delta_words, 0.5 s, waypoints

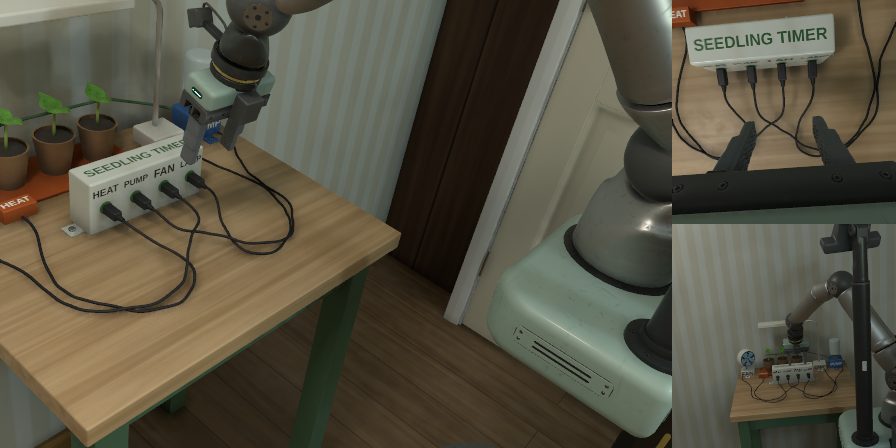R -87 461 821, -20 97 16, 63 0 78, 60. Camera 1390, 10 56 82, 98 -18 0

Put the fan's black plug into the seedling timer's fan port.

R right 9 up 10 near 7 cw 1
